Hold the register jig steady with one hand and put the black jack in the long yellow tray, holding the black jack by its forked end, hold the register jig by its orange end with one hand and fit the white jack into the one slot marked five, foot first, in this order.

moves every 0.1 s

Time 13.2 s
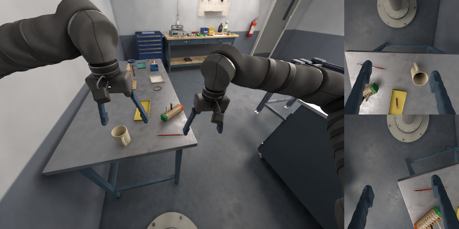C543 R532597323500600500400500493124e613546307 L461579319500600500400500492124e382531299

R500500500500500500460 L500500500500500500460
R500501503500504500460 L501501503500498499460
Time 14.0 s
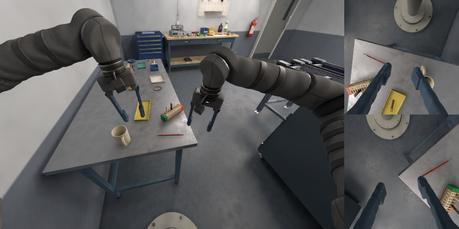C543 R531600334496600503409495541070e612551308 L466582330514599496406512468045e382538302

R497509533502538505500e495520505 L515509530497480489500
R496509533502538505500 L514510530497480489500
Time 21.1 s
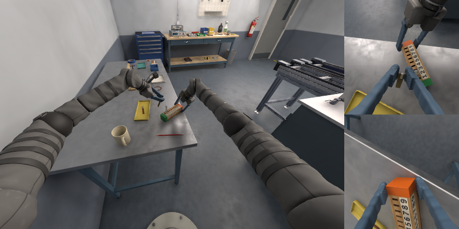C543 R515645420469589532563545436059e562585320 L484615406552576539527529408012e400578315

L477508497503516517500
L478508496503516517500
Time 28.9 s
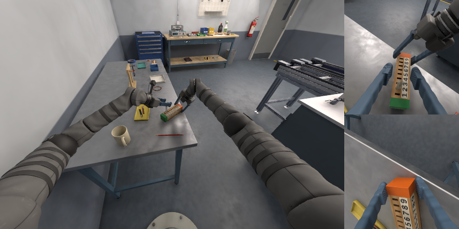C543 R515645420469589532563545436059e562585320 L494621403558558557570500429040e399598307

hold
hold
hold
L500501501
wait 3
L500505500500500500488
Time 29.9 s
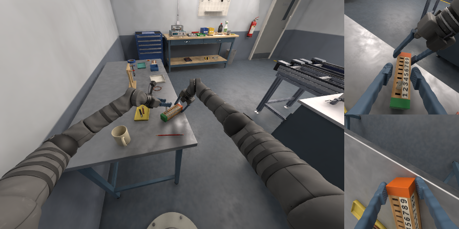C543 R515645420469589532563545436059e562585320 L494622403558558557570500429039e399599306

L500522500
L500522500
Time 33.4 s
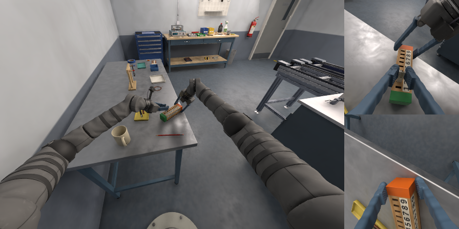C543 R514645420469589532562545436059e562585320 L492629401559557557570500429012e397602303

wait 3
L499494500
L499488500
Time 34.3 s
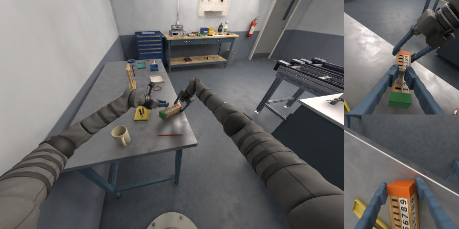C543 R514644420468589532562546436059e562585320 L492621401558558557570500429012e397599305

L500475502
L504485505
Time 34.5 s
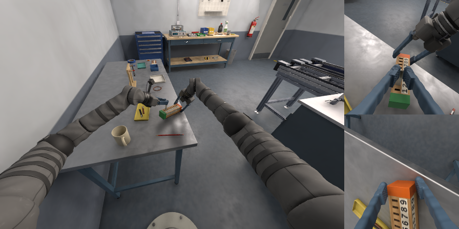C543 R514644420468589532562545436059e562585320 L492617402558557557570500429000e397597306

L509490510
L513498511
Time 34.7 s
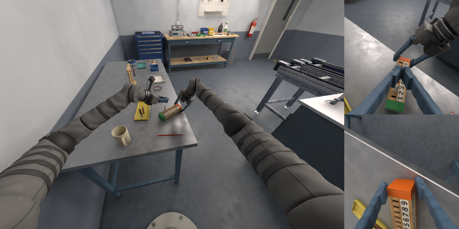C543 R514644420468589533562545436058e562585320 L494615403559557557570500429000e398596307

L511501509
hold
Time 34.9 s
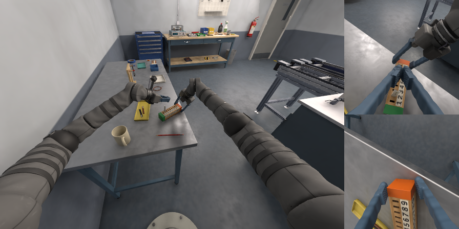C543 R514644420469589533562545436058e562585320 L496615405559557557570500428000e400595309

hold
hold
R500500500
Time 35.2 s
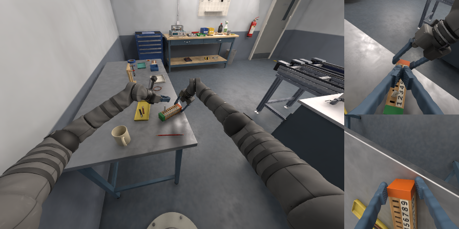C543 R514644420469589533562545436058e562585320 L496615405559557557570500429000e401595309

hold
hold
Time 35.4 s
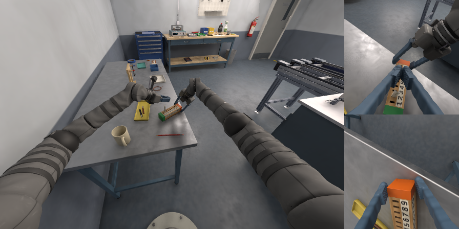C543 R514644420469589533562545436058e562585320 L496615405559557557570500429000e401595309

hold
hold
R500502501 L498500499500501500532
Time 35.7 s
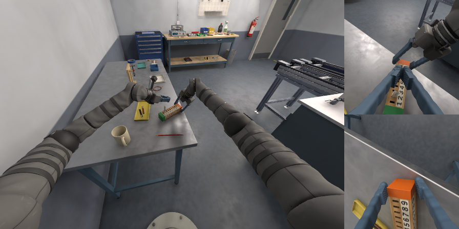C543 R514644420469589533562545436058e563585320 L496615405559557557570500429000e401595309

R500503501500500500513 L495501498
L491502497500502500500
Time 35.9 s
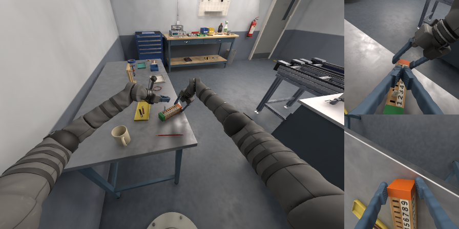C543 R514644420469589533562545436058e562585320 L495615405559557557569500428005e400595309

L488504496500503500500
L488506495500503500500
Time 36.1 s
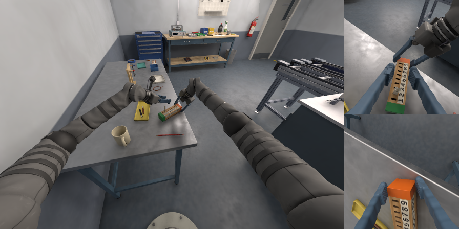C543 R514645420469589532562545436067e562585320 L493616404560557556568500427032e398596308

R499500500 L490509495500503500500
R499499499500502500500 L492512496500503500500
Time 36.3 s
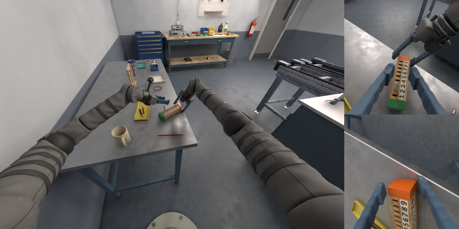C543 R514645421469589533562545436070e562584320 L491617403561557555567500426032e397596306

R497497498500504500500 L494514498500503500500
R495496497500506500500e508502499 L497512498500503500500
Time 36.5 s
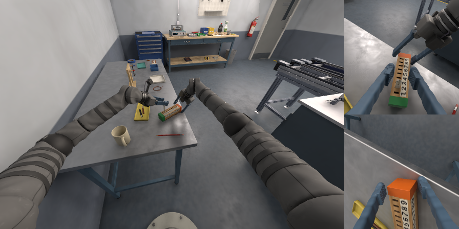C543 R514644420470589533561545435071e562585320 L490620403562557554566500425032e396597305

R495495497500506500500e508500500 L499510499
R496497498 L499506500500502500500
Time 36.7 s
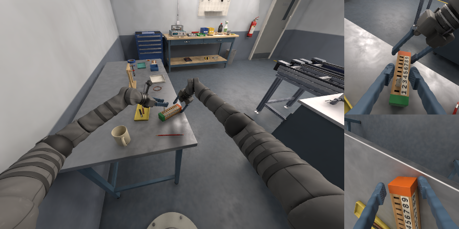C543 R513644420471589534558545433071e564585320 L490621402563557553565500424032e396598305

R498498499500502501500 L500503500500501500500
hold
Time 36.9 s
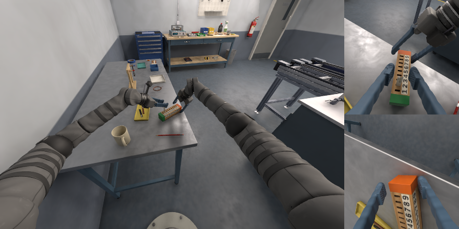C543 R512643419471589535557545432071e564585320 L489622402563557552564500423032e396598305

hold
hold
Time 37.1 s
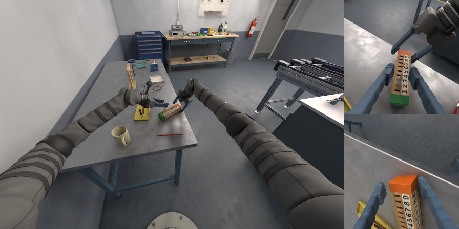C543 R512643419471589535557546432071e565585320 L489622402563557552564500423032e396598305

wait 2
L500499500
hold
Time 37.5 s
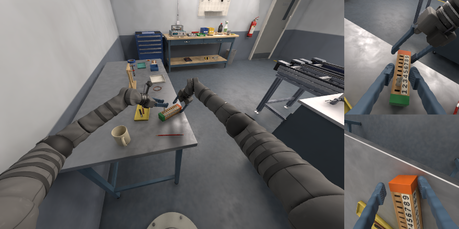C543 R512643419471589535557546432071e565585320 L490622402563557552564500423032e396598305

L500499499
hold
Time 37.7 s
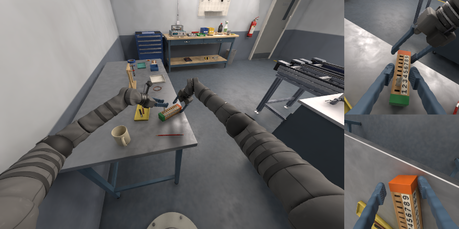C543 R512643419471589535557546432071e565585320 L490622402563557552564500423032e396598305

hold
L500500500
hold
R500501500 L500502501500500500492
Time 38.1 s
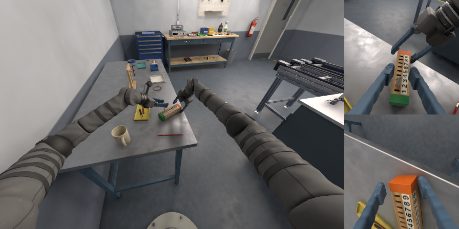C543 R512643419471589535557546432071e565585320 L490622402563557552564500423032e396598305

R501502501 L500506501
R501503501 L500513501
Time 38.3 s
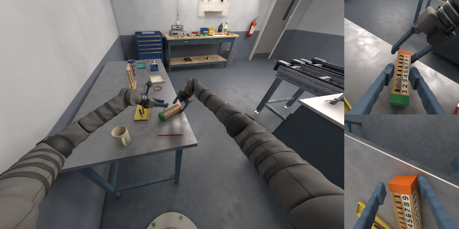C543 R512644420471589535557546431071e565585320 L490623402563557552564500423032e396598305

R501504501 L500519500
R501504500500501499500 L500521500
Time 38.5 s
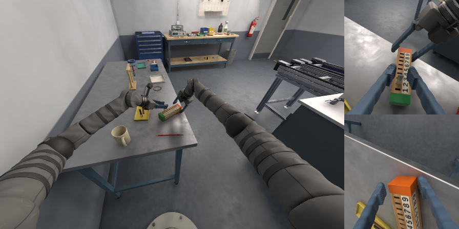C543 R513644420471589535557545431071e564585320 L490626402563557552564500423024e396599304

R501504500 L500519500
R501503500 L500513500
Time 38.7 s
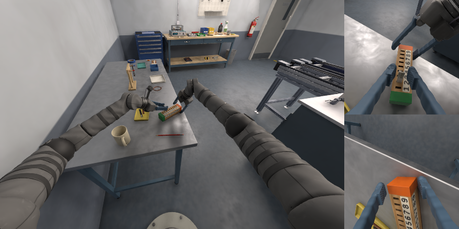C543 R513645420472589535557545431071e564586320 L490630402563557552564500423024e397601303

hold
hold
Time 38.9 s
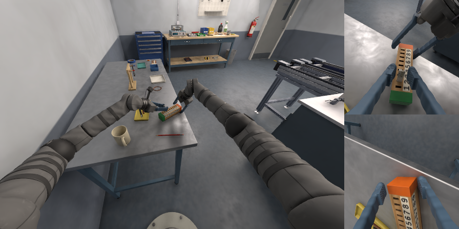C543 R513645420472589535557545431070e564586320 L490631402563557552564500423024e397602303

L500501501
R501502500500500500485
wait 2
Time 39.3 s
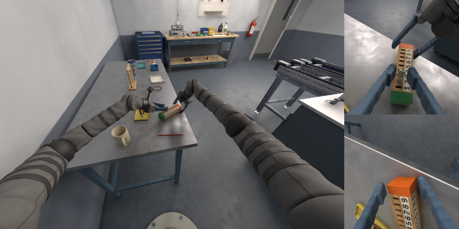C543 R513645420472589535557545431070e564585320 L490631402563557552564500423024e397602303

hold
hold
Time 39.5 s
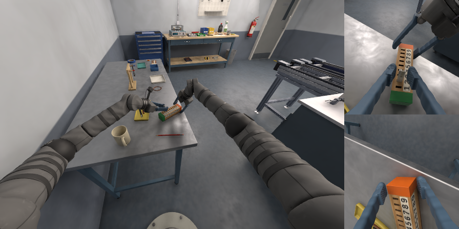C543 R513645420472589535557545431058e564586320 L490631402563557552564500423024e397602303

R500501501
R500502501
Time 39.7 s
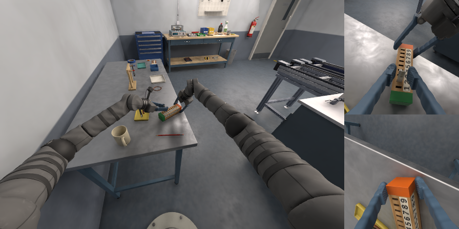C543 R513645420472589535557545431058e564586320 L490631402563557552564500423024e397602303

R500503501500500501496
R500504501
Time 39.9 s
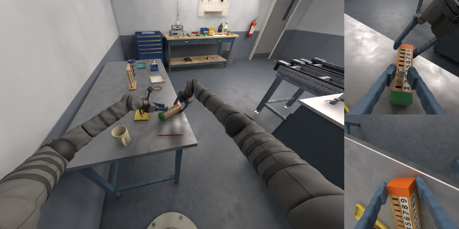C543 R513645420472590535557545431058e564585320 L490631402563557552564500423024e397602303

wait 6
L499501501
hold
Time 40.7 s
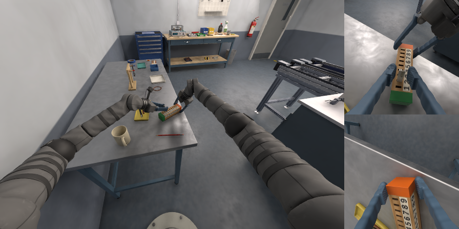C543 R513645420472590535557545431058e563585320 L489631403563557552564500423024e397602303

hold
R500504501501500500500 L500500500
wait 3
L501500500500501500476
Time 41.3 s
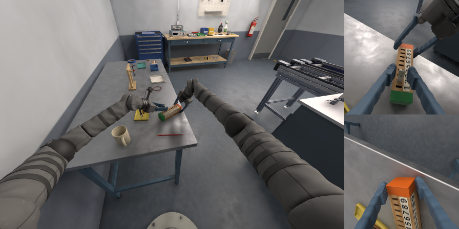C543 R513645420472590535557545431058e563585320 L489631403563557552564500423024e397602303

hold
hold
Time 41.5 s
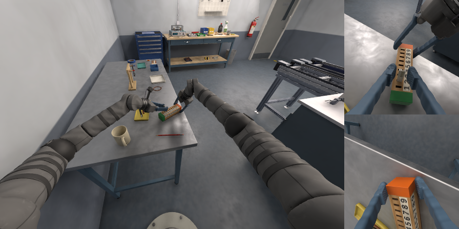C543 R513645420472590535557545431058e563585320 L490631402563557552563500423024e397602303

L500501500
hold
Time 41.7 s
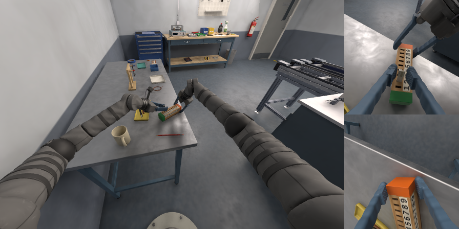C543 R513645420472589535557545431058e563585320 L490631403563557552563500423013e397602303

hold
hold
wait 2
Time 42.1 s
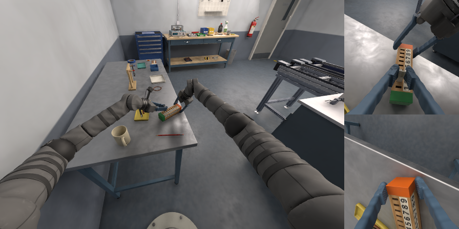C543 R513645420472589535557545431058e563585320 L490631402564557552563500423012e397602303

hold
L500498500
L500495500
L500491500
